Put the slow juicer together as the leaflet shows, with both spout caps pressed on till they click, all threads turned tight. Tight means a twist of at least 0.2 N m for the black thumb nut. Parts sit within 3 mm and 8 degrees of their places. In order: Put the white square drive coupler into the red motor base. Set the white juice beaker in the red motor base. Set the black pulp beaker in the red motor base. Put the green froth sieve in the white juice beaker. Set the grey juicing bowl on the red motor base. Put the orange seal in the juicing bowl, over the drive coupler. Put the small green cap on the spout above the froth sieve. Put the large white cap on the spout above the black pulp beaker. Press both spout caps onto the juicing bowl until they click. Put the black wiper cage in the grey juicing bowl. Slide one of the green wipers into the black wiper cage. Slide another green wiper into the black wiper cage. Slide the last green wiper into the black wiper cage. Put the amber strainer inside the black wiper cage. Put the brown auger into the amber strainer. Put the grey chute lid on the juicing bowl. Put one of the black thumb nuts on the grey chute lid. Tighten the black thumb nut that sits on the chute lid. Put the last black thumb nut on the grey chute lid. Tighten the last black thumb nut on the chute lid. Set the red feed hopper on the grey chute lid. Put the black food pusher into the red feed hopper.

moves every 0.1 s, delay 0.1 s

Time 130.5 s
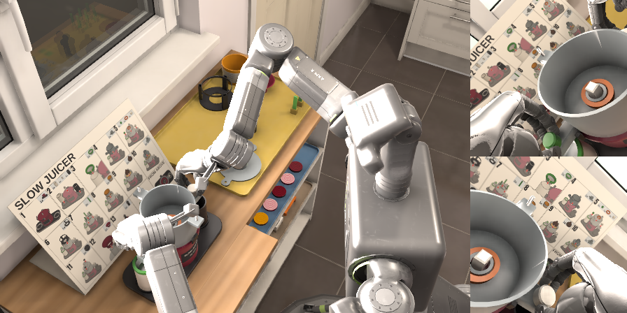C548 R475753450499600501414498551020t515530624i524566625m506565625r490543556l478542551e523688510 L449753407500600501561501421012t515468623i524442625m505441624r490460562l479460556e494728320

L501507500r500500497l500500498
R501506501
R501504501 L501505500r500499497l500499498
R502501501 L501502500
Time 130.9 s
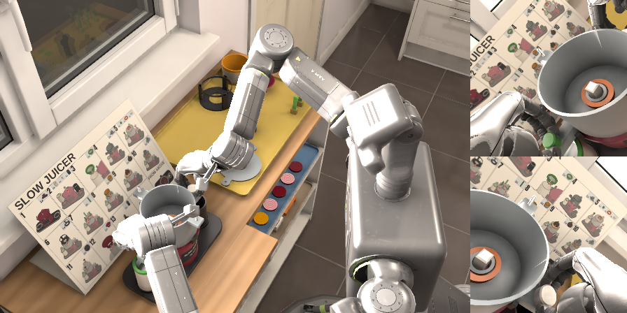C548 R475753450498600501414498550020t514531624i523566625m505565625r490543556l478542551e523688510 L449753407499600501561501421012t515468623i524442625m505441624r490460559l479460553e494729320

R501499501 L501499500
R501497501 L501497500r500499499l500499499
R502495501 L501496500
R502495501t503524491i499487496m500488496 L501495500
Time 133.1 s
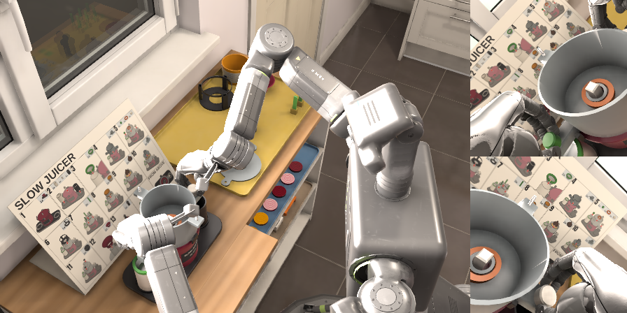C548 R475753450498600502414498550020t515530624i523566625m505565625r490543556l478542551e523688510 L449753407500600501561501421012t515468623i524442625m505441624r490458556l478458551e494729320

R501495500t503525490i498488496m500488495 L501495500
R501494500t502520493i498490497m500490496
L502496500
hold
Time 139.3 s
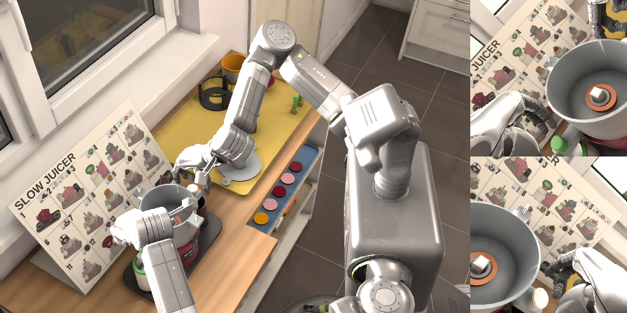C548 R475748450499600501414498550054t515502625i520593627m505550602r490540566l479539559e525685510 L449748407500600500561500421032t515477624i524430625m506430625r490460566l478461559e493726320

hold
Rm500500497
hold
R502496506t500506502i500494502 L503495496
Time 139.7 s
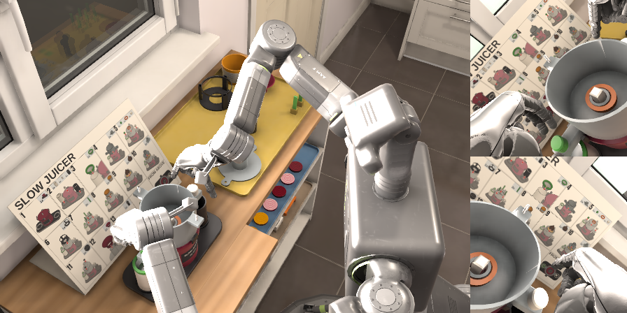C548 R475748450499600501414498550071t515488623i515606624m506543575r490540566l479539559e525685510 L449748407500600500561500421032t515477624i524430625m506430625r490460566l478461559e493726320

R504491517t500512502i500489502 L505488488500501500500
R506491532t500515501i500489501e523501525 L507480480500503500500
R508496545t500511500i500488500e532506534 L509473473500505500500
R509502555t500508499i500489499e539514540 L511469468500509500500
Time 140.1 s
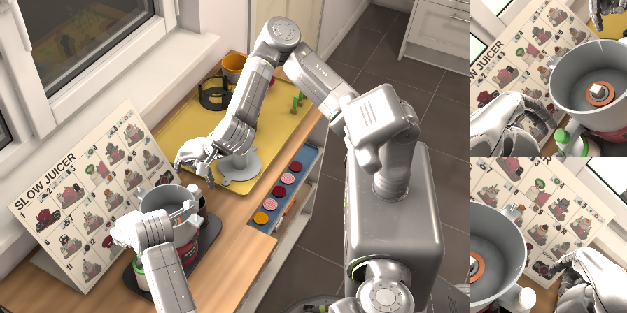C548 R476746457499600501414498550054t515500625i515595626m506544575r490540566l479539559e530686516 L450744403500600500560500420032t515477624i524430625m506430625r490460566l478461559e495724317

R510505559t500510500i500488500e543521540 L512467466500512500500
R509506559t500513500i500488500e546522537 L512466465500515500500
R509506559t500511500i500488500e547524532 L511464463500515500500
R509505559t500509500i500495500e548524527 L512462462500515500500
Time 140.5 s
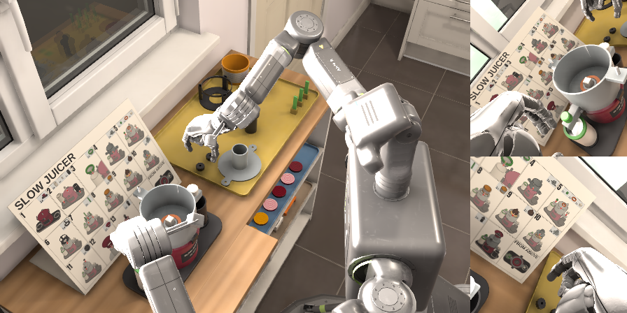C548 R479748480499600501414499550034t515512625i515580625m506544575r490540566l479539559e547693532 L454732389500600500547500412032t515477624i524430625m506430625r490460566l478461559e499720308

R509506559t500501500i500496500 L513463461500514499500
R509506558500501500500t500502500 L513463461500514499500
R509506559i500497500 L512462461500514500500
R509506559t501510498i501490498m501500498r500500498l500500499 L511464463500514500500
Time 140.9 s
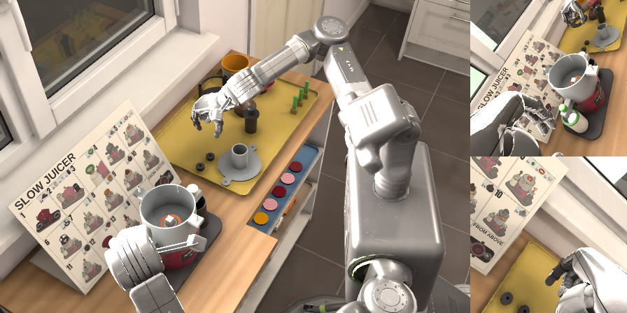C548 R483750504499600501414499550024t515519625i516574625m506543575r490540566l479539559e567703541 L459717374500600501528501404032t515477624i524430625m506430625r490460566l478461559e503715303

R509505559500500500500t500503500i499498500m501500500r500501500l500499500 L511467466499513500500e504483497
R509505558t500499500i499502500r500500501 L509475472499511499500e504486498
R509505558m500500501r500500501l500500501 L507486479499507499500
R509506558t500498500 L504495487500504500500
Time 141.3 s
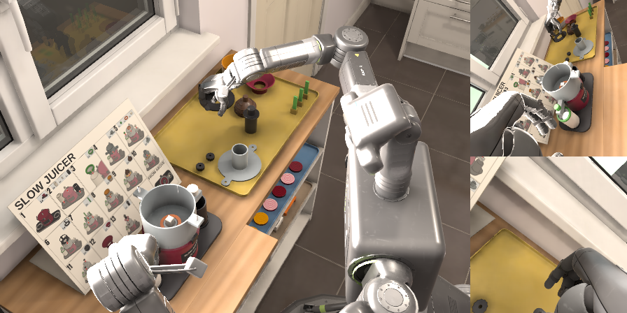C548 R486753528499600500414499551018t515523624i515570625m507543574r490540566l479539559e582712544 L463704360500600501510501401032t515477624i524430625m506430625r490460566l478461559e505709301

R509507559 L502499493
R508506558
R508508558
R506513555500500500500
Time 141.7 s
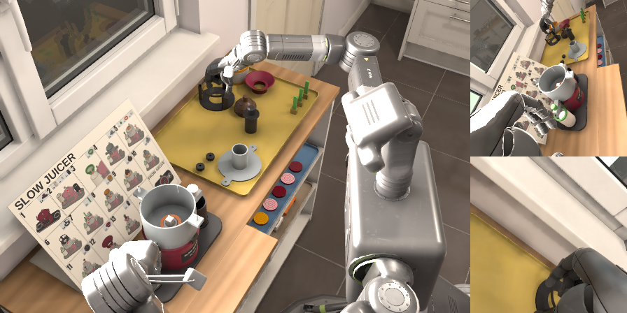C548 R489756552499600500414499551021t515521624i515572625m507543574r490540566l478539560e590717544 L464703357500600501506501400032t515477624i524430625m506430625r490460566l478461559e506709300

R503518550
R500520541
R499517528
R499511515501501500500
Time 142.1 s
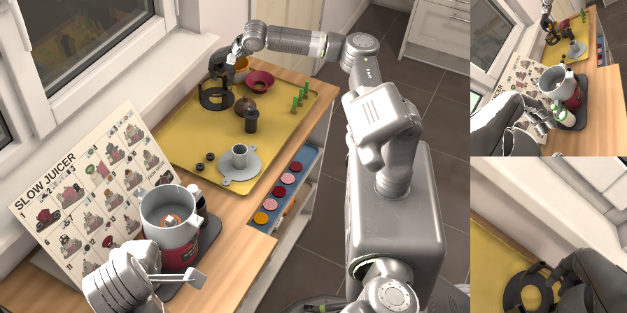C548 R491763573500600499414500550021t515521624i515572625m507543574r490540566l478539560e589717544 L464703357500600501507501400032t515477624i524430625m506430625r490460566l478461559e506708300

R500504505
hold
hold
hold
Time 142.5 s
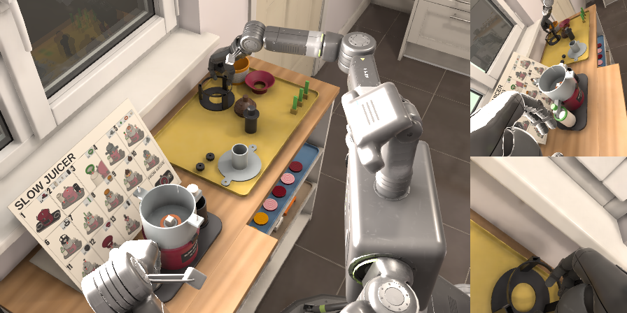C548 R491767577500600500414500551021t515521624i515572625m507543574r490540566l478539560e588717544 L464703357500600501507501400032t515477624i524430625m506430625r490460566l478461559e506708300

hold
R500497498
L500499498
hold
L501500498
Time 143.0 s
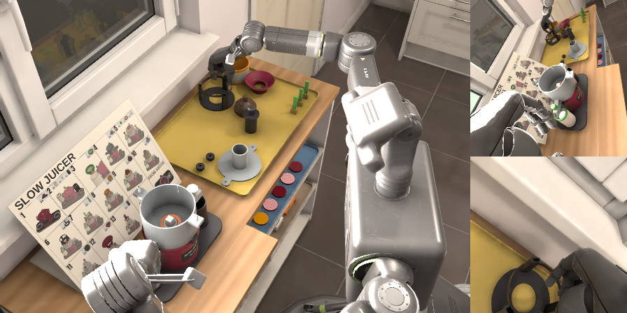C548 R490766577500600500414500551021t515521624i515572625m507543574r490540566l478539560e588717544 L464703357500600501507501400032t515477624i524430625m506430625r490460566l478461559e506708300

hold
hold
R498505500500499500500
R495512501
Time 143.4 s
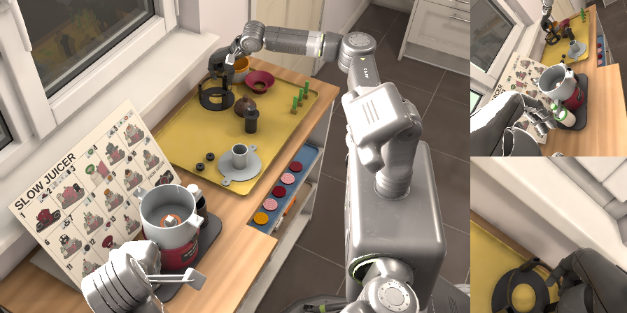C548 R490766577500600500414500551021t515521624i515572625m507543574r490540566l478539560e588717544 L464703357500600501507501400032t515477624i524430625m506430625r490460566l478461559e506709300

R494515502
R494514503
R494512503500500500500
R495511503
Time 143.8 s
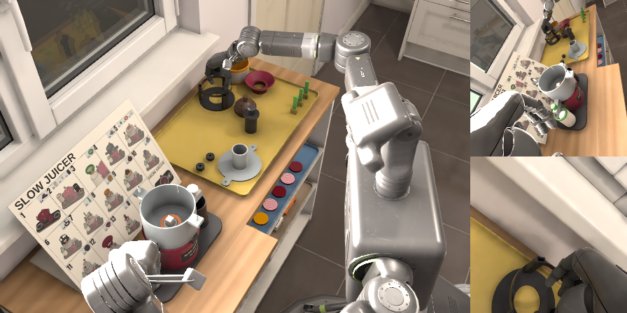C548 R488773578500600500414500550021t515521624i515572625m507543574r490540566l478539560e584716545 L464703357500600501507501400032t515477624i524430625m506430625r490460566l478461559e506709300

R496510502
R498511501
R499511499
R501511499
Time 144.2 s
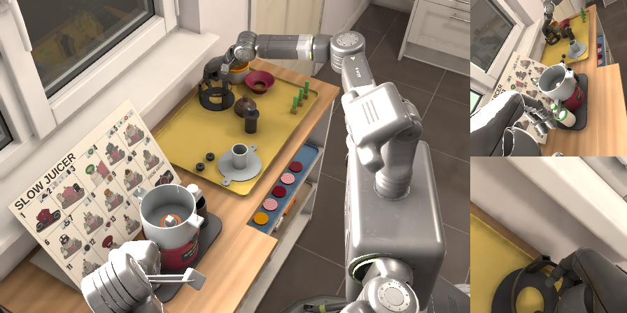C548 R486778579500600500414500550021t515521624i515572625m507543574r490540566l478539560e581716544 L464703357500600501507501400032t515477624i524430625m506430625r490460566l478461559e506709300

R501507500
hold
hold
hold
Rt499490500i504511501
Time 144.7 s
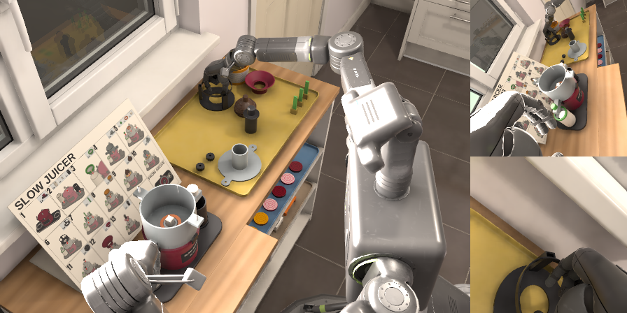C548 R486781579500600500414500550021t515521624i515572625m507543574r490540566l478539560e580716544 L464703357500600501507501400032t515477624i524430625m506430625r490460566l478461559e506709300

Ri504513501
Ri504513501
Rt499497500i503513500
Rt499496500i504513499
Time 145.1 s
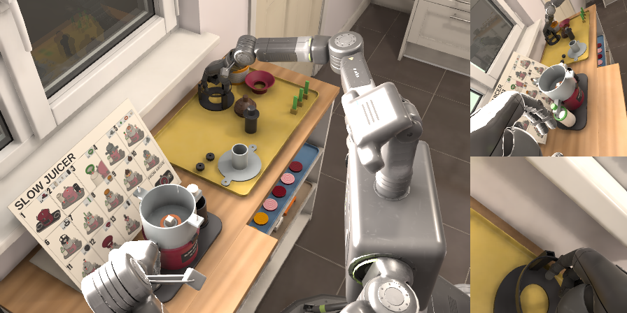C548 R486781579500600500414500550035t514513624i519585626m507543574r490540566l478539560e580716544 L464703357500600501507501400032t515477624i524430625m506430625r490460566l478461559e506709300

Rt499493500i505513499
Rt498489499i504513498
Rt498485499i502512498
Rt498484499i498509498
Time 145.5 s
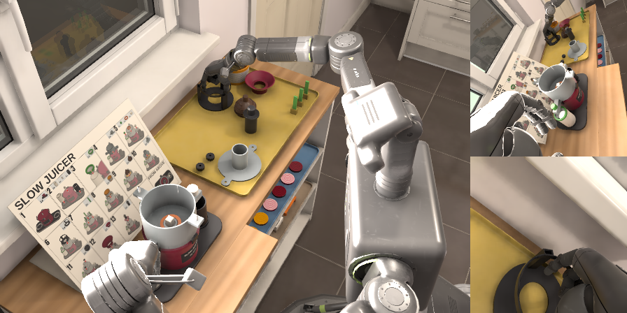C548 R486781579500600500414500550036t514516624i523590627m507543574r490540566l478539560e580716544 L464703357500600501507501400032t515477624i524430625m506430625r490460566l478461559e506709300

Rt498483499i496508498
hold
hold
hold
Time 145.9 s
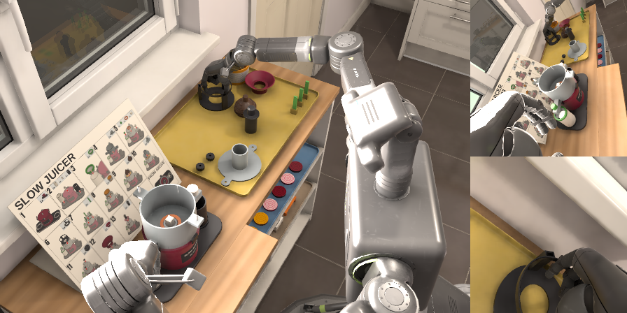C548 R486781579500600500414500550038t513512625i519586627m507543574r490540566l478539560e580716544 L464703357500600501507501400032t515477624i524430625m506430625r490460566l478461559e506709300

R502488494
R503478487
R503466477
R504460468
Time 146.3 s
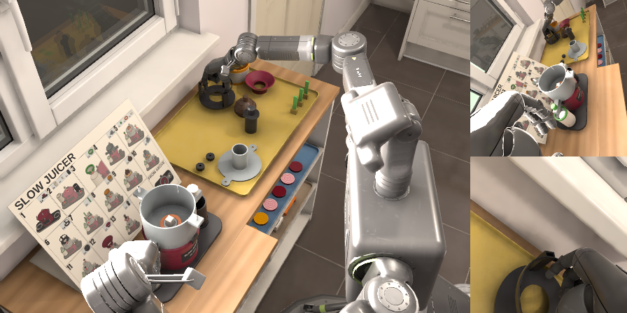C548 R486776576500600500414500551038t513512625i519586627m507543574r490540566l478539560e582716544 L464703357500600501507501400032t515477624i524430625m506430625r490460566l478461559e506709300

R505457463
R505457461
R504457459
R503458456
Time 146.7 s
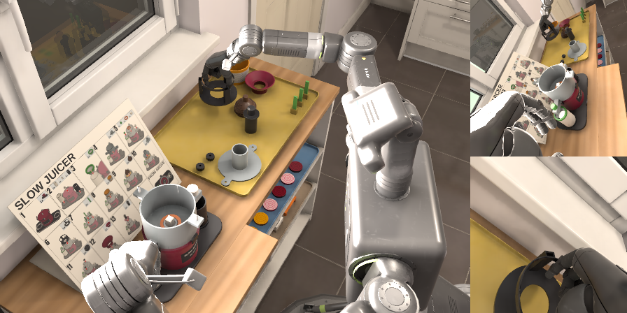C548 R488759562500600500414500551038t513512625i519586627m507543574r490540566l478539560e588716544 L464703357500600501507501400032t515477624i524430625m506430625r490460566l478461559e506709300

R501462454
R498466450
R495472448
R493476445e478484499
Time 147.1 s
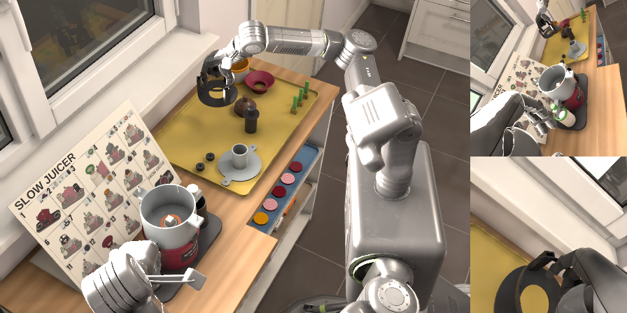C548 R488745543500600500414499551038t513512625i519586627m507543574r490540566l478539560e586715544 L464703357500600501507501400032t515477624i524430625m506430625r490460566l478461559e506709300

R491481444e475481497
R489484443e471480496
R489488444e468479494
R488488444
